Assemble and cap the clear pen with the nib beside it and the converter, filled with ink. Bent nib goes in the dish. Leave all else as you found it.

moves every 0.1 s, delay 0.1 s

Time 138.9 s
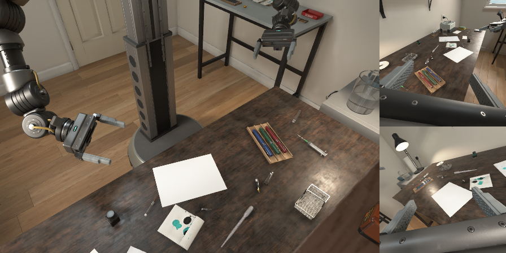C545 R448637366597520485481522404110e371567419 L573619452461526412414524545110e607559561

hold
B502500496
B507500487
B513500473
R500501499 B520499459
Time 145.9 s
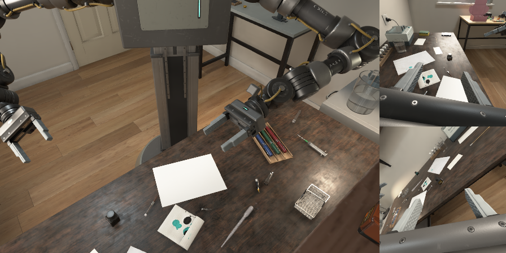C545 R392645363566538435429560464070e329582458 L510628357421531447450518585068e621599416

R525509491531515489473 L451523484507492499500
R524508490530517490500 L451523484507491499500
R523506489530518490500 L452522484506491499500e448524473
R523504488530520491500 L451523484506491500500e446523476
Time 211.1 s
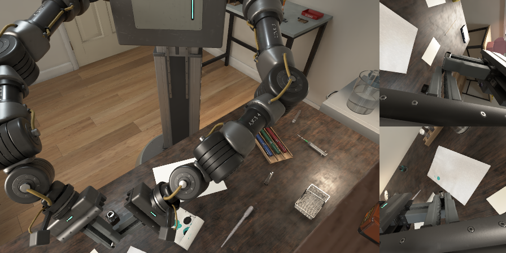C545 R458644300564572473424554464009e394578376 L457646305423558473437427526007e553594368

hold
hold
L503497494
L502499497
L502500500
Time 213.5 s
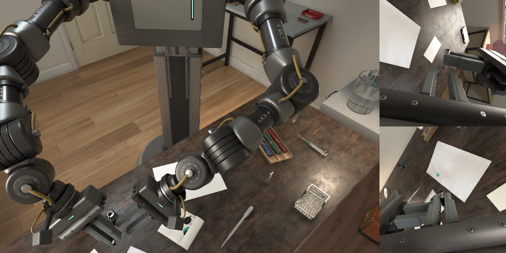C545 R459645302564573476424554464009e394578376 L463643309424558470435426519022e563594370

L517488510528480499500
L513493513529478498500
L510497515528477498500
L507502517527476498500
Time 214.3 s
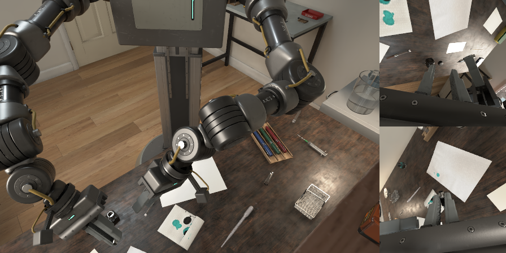C545 R459645302564573476424554464009e394578376 L470642321446581479453449428030e559591368

L500507515522471496500
L500507515521470495500e481488495
L500508515519469495500e484480493
L500506514518469495500e483474492
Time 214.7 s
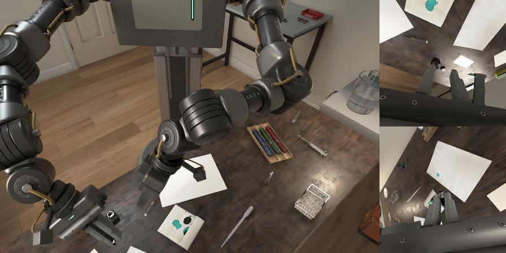C545 R459645302564573476424554464009e394578376 L470645326459590484486476404030e552587366

L500507515517469494500e480475493
L500507515516468494500e479475494
L500508515515467493500e477477496
L500508514513467493500e475478497
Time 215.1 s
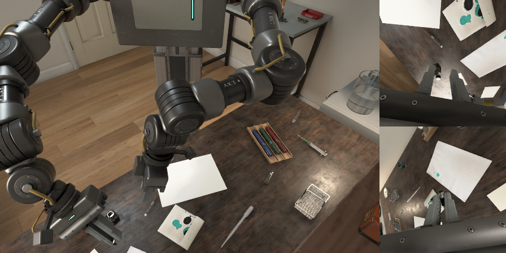C545 R459645302564573476424554464009e394578376 L470648332473596489529497404030e544577364

L501511514512467492500e473482499
L501514513511467492500e470484500
L500517510510466491500e465487503
L500519506508466491500e464490505
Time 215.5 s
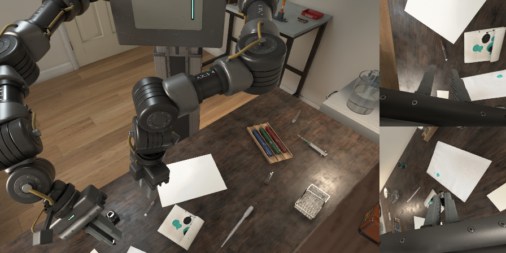C545 R459645302564573476424554464009e394578376 L471654337489599496569505428030e532570364

L500521503506469491500e464497508
L500522501504475492500e465502509
L500522500502485495500e475504508
L500519500
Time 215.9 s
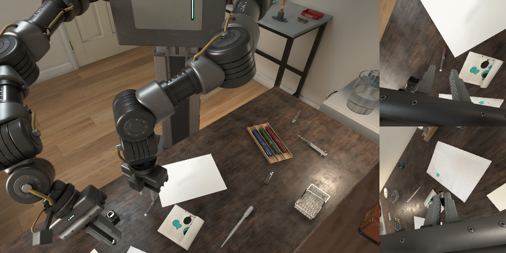C545 R458645302564573476424554464009e394578376 L470663338500600500590500457030e518570368

L501512500
hold
hold
hold
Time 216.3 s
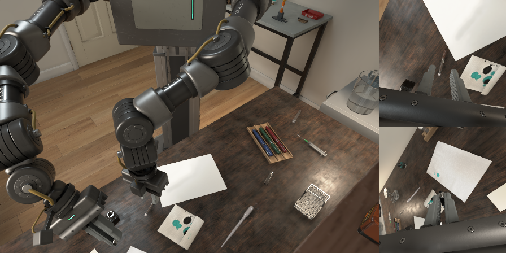C545 R459645302564573476424554464009e394578376 L471666338500600500590500457030e518572368

hold
hold
L500510501
L499519501
L499524502
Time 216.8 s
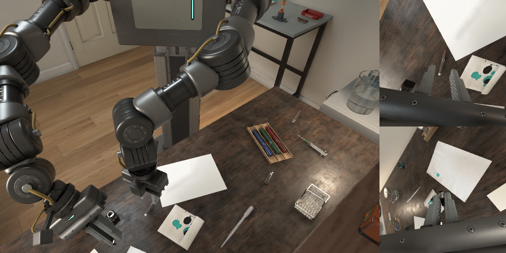C545 R459645302564573476424554464009e394578376 L471668338500600500590500457030e517575369

L499520500
L500516500
L500510500
L500505501
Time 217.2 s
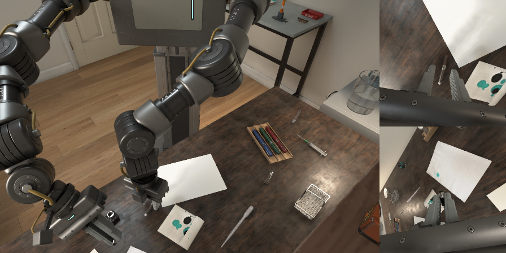C545 R459645302564573476424554464009e394578376 L470676338500600500590500457030e514579371

L500502501
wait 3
L500500500
L500501500
hold
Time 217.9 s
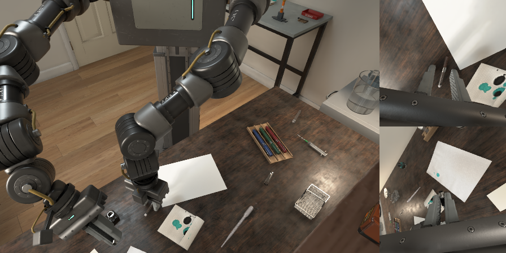C545 R459645302564573476424554464009e394578376 L470677338500600500590500457030e514580371

L501501500
L501501500
L500502500
L500502500
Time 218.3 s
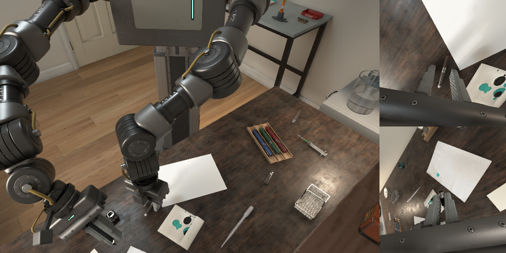C545 R459645302564573476424554464009e394578376 L470677338500600500590500457030e514580371

L500500500
hold
hold
hold
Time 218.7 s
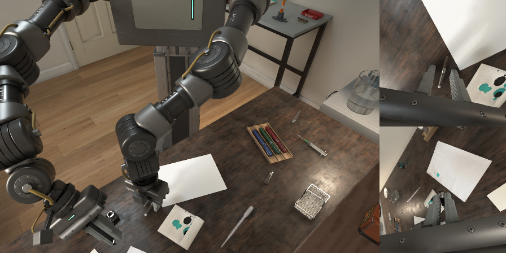C545 R459645302564573476424554464009e394578376 L470677338500600500590500457030e514580371

hold
hold
hold
L500499500500500500470
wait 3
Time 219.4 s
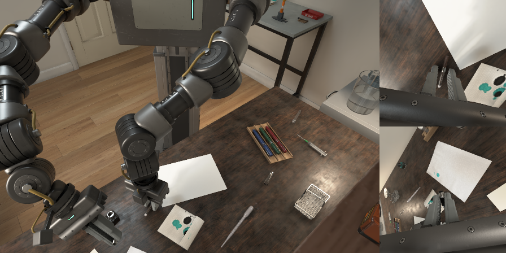C545 R459645302564573476424554464009e394578376 L470677338500600500590500457007e514580371

hold
hold
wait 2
L500488500
L500477500500502501500
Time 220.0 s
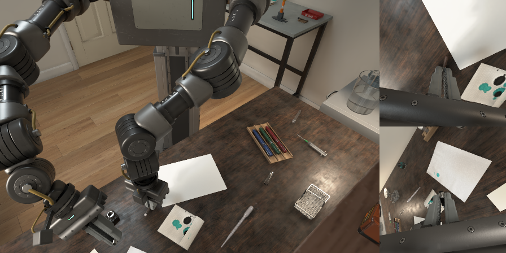C545 R459645302564573476424554464009e394578376 L470676338500600500590500457007e515579370

L500471500499512504500
L501473500497523507500
L500476499495531510500
L500480498494533511500
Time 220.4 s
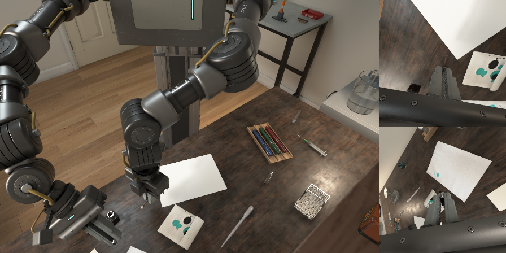C545 R459645302564573476424554464009e394578376 L470665338491600497575505434007e526571365

L499482497493534510500e532481493
R500499502 L499484495491533510500e529482494
R501494511501500499500 L498485494490533509500
R501488522503500499500 L498486493489532509500
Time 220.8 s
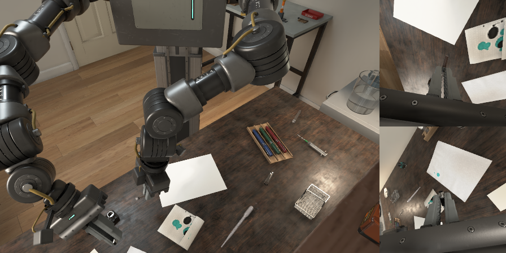C545 R459644303564573477424555464009e393578377 L470658336475597493536503407007e538564363

R503482538506499498500 L498487493487532509500
R504481549508499497500 L498487492485532509500
R505486556510499496500 L498488492484531508500
R505493560511499496500 L498488491483531507500
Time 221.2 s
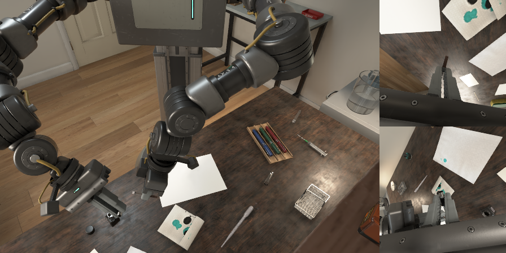C545 R461638321566573484426560470009e379579382 L469653333460591489493485401007e548561362

R505502560512499496500 L497487491482530507500e518492500
R505510559512499497500 L498487491481530507500e518491500
R504516552510499497500 L498487493480529507500e517492501
R504518544508499497500 L497486494479528507500
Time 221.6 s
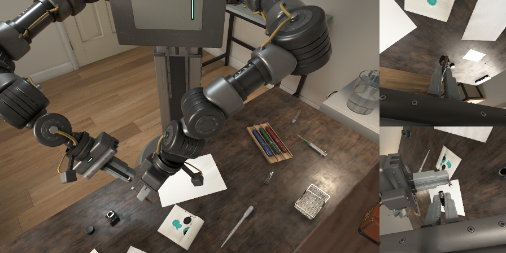C545 R463640344570571495429567479009e369585390 L468647330446583486457459420007e555558362

R503517534506499498500 L497489502477527506500
R502513522504499499500 L496494511477525506500
R501507512 L497498518478522505500e521512502
Re499503501 L497502521481518504500e519516503
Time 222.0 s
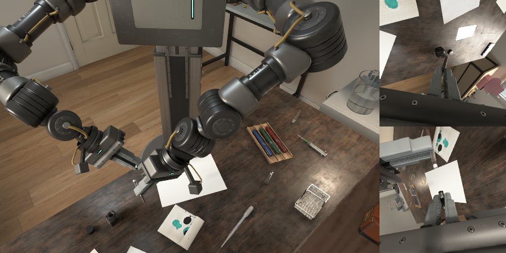C545 R463646354571570500431570482009e367591393 L466645333434573483439434456007e562559363

L498502520489511502500
L498503519496505501500
L498501512
L498501506500500500500
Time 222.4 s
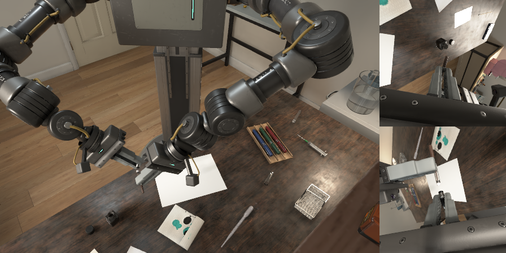C545 R464646354571570500431570482009e366591393 L466646340431570483437429469007e565562364

hold
hold
hold
L500500502
R500500500 L500500504
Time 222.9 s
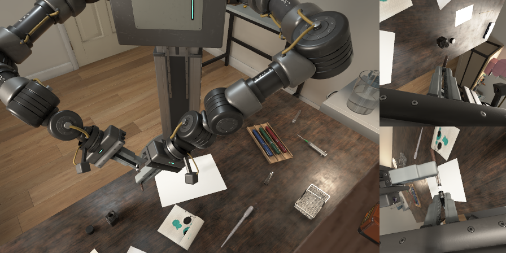C545 R464646354571570500431570482009e366591393 L466646340431570482437429469007e565562364

L500500505
L500500505
L500501503
L501501502
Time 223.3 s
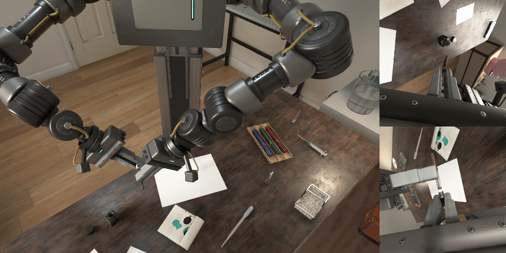C545 R464646354571570500431570482009e367591393 L466646342431570482437429469007e565562364

L501501502499501500500
R500500500 L501501501498502499500
L500500500495506498500
L498498500491510497500
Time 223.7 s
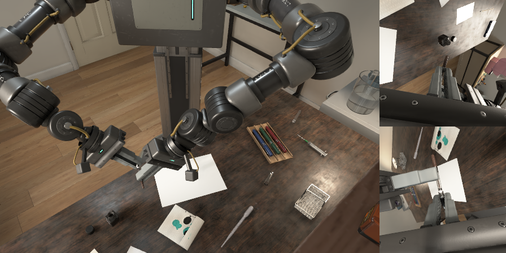C545 R464646354571570500431570482009e367591393 L466646342431570482436429472007e565562364

L497497500488512496500
Re500500500 L496496501486513496500e499500500
L496496501486514496500
L497497502487514497500
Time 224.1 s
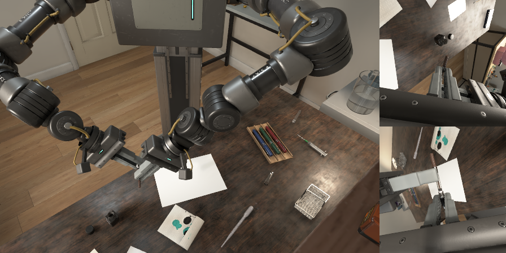C545 R464646354571570500431570482009e367591393 L464645342431570482429429496007e564561363

L497497502488512497500
L497498502490510497500
L497499502494506498500
hold
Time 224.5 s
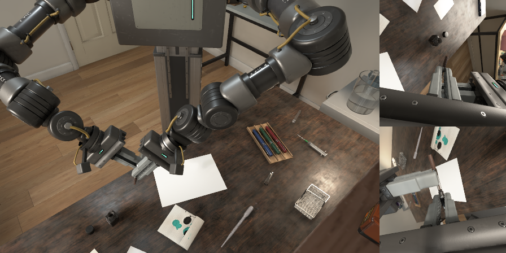C545 R464646354571570500431570482009e367591393 L463643343431570482428433518007e562559363

L501500501
L502499501502499501500
L502500501506495501500
L501501501509491502500
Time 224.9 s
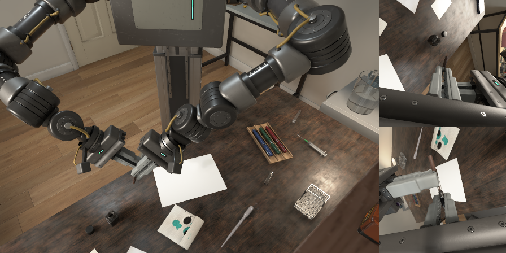C545 R464646354571570500431570482009e367591393 L463643343431570482428433517007e563559363

L500501501508492502500
L499500501506495502500
L499499502
L501500501
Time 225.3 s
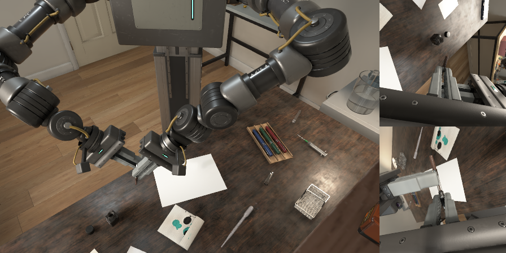C545 R464646354571570500431570482009e366591393 L463644343431570482428431504007e564560363

hold
hold
hold
L500500502
L499500503
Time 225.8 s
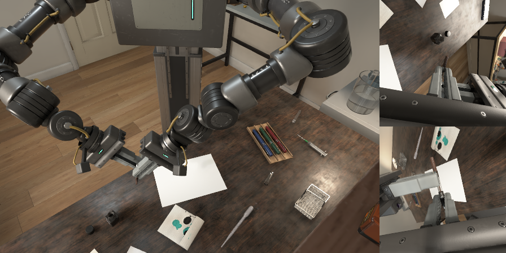C545 R464646354571570500431570482009e367591393 L463644343431570482428430503007e564561363

L499501505
L499500506
hold
L499500505
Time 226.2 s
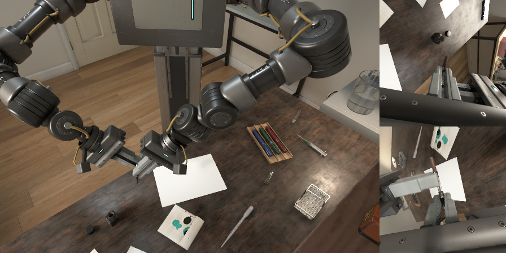C545 R464646355571570501431570482009e366591393 L463644344431570481428430503007e564561363

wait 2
L499500502
L500499499
L500499497
L500499496
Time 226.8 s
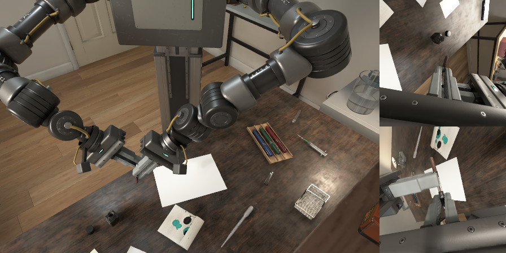C545 R464646354571570500431570482009e366591393 L463644344431570482428430503007e564561363

hold
L501499498500499500500
hold
hold
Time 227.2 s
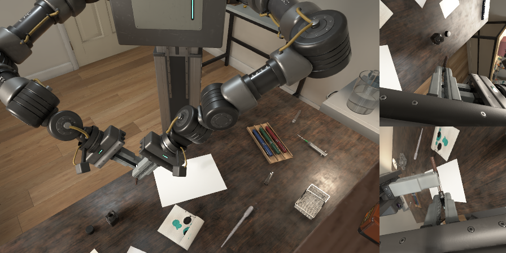C545 R464646354571570499431570482009e366591393 L463644343431570483428430503007e564561363

R500500500
R500500499500500500515
hold
hold
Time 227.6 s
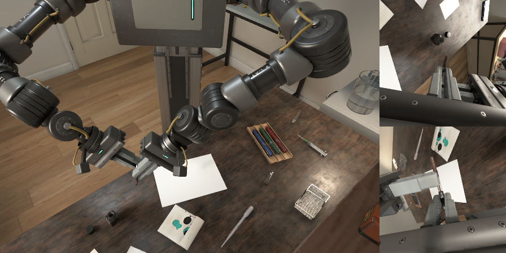C545 R464646353571570499431570482020e367591393 L464644343431570482428430503007e564561363

hold
hold
hold
R492491500
R483481500500499501500
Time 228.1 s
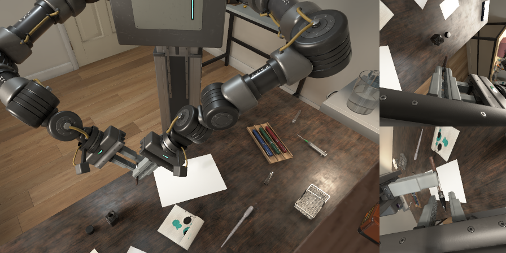C545 R463645353571570500431570482024e366590393 L464644343431570482428430502007e564561363

R474468497496495504500
R472460495493491507494
R478452491491488510500
R486449487490486512500 L500501499499501500500
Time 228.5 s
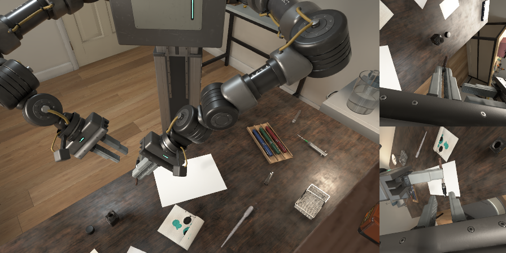C545 R452630352565576500428562469018e361577392 L463644343431570482428430503007e564561363

R492447484489483513500 L496509494492503502500e494508499
R493447483489481514500e524433482 L490517488484505503500e492521500
R494447481490480514500e530420485 L482519481475507504500e493537501
R493451477491479514500e537415490 L477512476468508504500e491543503
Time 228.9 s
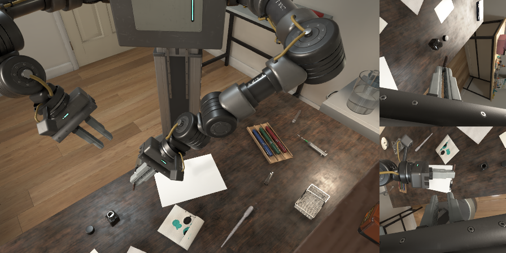C545 R449608345550587503429542443018e370550385 L459649338427563474432430521007e561568363

R490478471492478515500e546438490 L477503478463508503500
R488504464492478515500e551464487 L478488480462507502500e491529504
R489531466493477514500 L480478483461505500500e492524504
R491547473494478513500 L482473486462503499500e492521504
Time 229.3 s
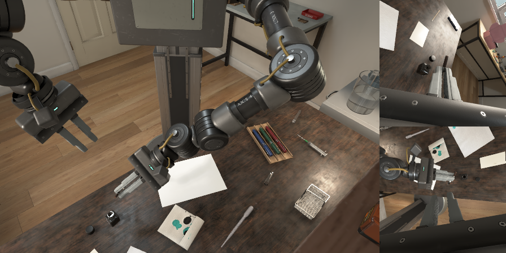C545 R444606332530595506445522420018e389533380 L450646330422542454438450560007e557581365

R493556480496479513500 L482469488462501498500e490522505
R495556484496481512500 L482472488463499497500e484524506
R498554490497484510500 L486494491467498496500e479538511
R501549496498487507500 L491518494473497496500e477547517
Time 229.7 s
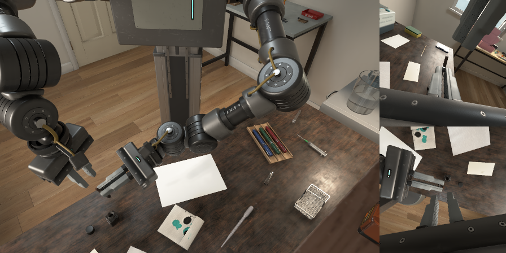C545 R442628325512599507466510407018e406542374 L444637326423518439437488576007e551591367

R501539500500493504500 L496529498484498498500
R502528501500497502500 L498524500493499499500
R501514502 L500514501
L500505501
